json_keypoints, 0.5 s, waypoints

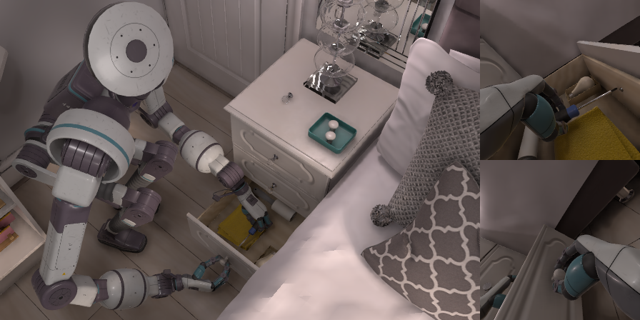R 493 -165 176, 46 89 0, 87 -45 -18, 21, tips 22 38 153, 33 80 155, 9 79 154. L 597 23 193, 15 -8 -98, -89 42 -17, 25, tips 22 -34 153, 33 -78 154, 9 -80 154. Base. Camera 793 -895 2018, -15 55 -82, 97 23 -3
{"right": {"points": [437.4, -272.0, 175.7, 474.5, -156.1, 179.3, 510.6, -174.7, 172.1], "thumb": [22.0, 37.7, 152.8], "index": [33.4, 79.8, 154.5], "middle": [9.3, 78.9, 154.2]}, "left": {"points": [578.5, 32.8, 311.3, 577.1, 32.5, 189.2, 617.0, 13.7, 197.1], "thumb": [21.9, -33.6, 153.1], "index": [32.9, -77.7, 154.3], "middle": [8.9, -79.8, 153.8]}, "base": [0.0, 0.0, 0.000]}

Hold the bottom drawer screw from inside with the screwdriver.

{"right": {"points": [437.1, -272.3, 175.8, 480.9, -159.9, 178.1, 503.7, -171.6, 173.6], "thumb": [25.3, 72.8, 138.8], "index": [30.3, 59.7, 147.5], "middle": [7.7, 61.3, 146.3]}, "left": {"points": [574.0, 34.1, 310.1, 579.3, 30.7, 189.3, 606.2, 18.3, 194.6], "thumb": [27.0, -72.8, 137.9], "index": [30.7, -60.4, 148.2], "middle": [7.9, -62.2, 146.3]}, "base": [0.0, -0.1, 0.000]}
